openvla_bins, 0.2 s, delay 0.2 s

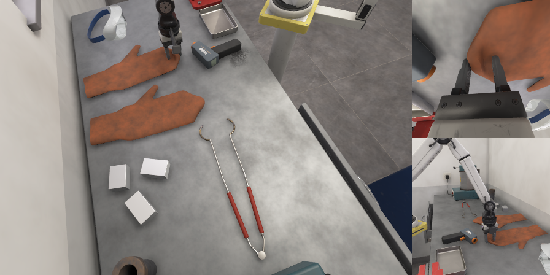R -119 -306 822, 1 47 88, -91 36 -19, 33. Camera 753, -7 -45 -89

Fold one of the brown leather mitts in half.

131 127 128 127 126 129 55
